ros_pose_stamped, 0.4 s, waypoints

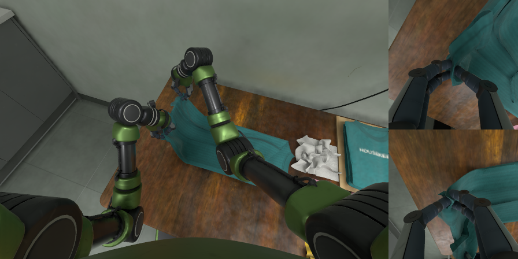R 636 50 151, 0 0 -100, -42 -91 0, 0, tips 0 -13 143, 12 1 146, -12 3 146. L 442 121 151, 14 -2 -99, 26 -96 6, 0, tips 0 8 145, 12 -10 147, -12 -9 147. Base. Head 0 60. Camera 100 1 778, 50 0 -87, 0 -100 0
right_pose: {position: {x: 0.6360, y: 0.0495, z: 0.1507}, orientation: {x: 0.976, y: -0.216, z: 0.001, w: 0.000}}
right_gripper: {position: 0.0000}
right_thumb: {thumb_x: 0.0000, thumb_y: -0.0126, thumb_z: 0.1431}
right_index: {index_x: 0.0115, index_y: 0.0008, index_z: 0.1462}
right_middle: {middle_x: -0.0115, middle_y: 0.0031, middle_z: 0.1458}
left_pose: {position: {x: 0.4423, y: 0.1215, z: 0.1510}, orientation: {x: 0.989, y: 0.132, z: 0.067, w: 0.019}}
left_gripper: {position: 0.0003}
left_thumb: {thumb_x: 0.0000, thumb_y: 0.0083, thumb_z: 0.1453}
left_index: {index_x: 0.0115, index_y: -0.0096, index_z: 0.1465}
left_middle: {middle_x: -0.0115, middle_y: -0.0086, middle_z: 0.1469}
base: {forward: 0.0000, left: 0.0000, turn_left: 0.000}
head: {pan: -0.001, tilt: 1.049}

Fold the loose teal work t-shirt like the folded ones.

right_pose: {position: {x: 0.6231, y: 0.0132, z: 0.1755}, orientation: {x: 0.976, y: -0.216, z: 0.000, w: 0.002}}
right_thumb: {thumb_x: 0.0000, thumb_y: 0.0121, thumb_z: 0.1292}
right_index: {index_x: 0.0115, index_y: -0.0208, index_z: 0.1328}
right_middle: {middle_x: -0.0115, middle_y: -0.0176, middle_z: 0.1338}
left_pose: {position: {x: 0.4284, y: 0.0859, z: 0.1755}, orientation: {x: 0.984, y: 0.154, z: 0.080, w: 0.028}}
left_gripper: {position: 0.0000}
left_thumb: {thumb_x: 0.0000, thumb_y: -0.0209, thumb_z: 0.1277}
left_index: {index_x: 0.0115, index_y: 0.0131, index_z: 0.1349}
left_middle: {middle_x: -0.0115, middle_y: 0.0160, middle_z: 0.1341}
head: {pan: 0.002, tilt: 1.049}
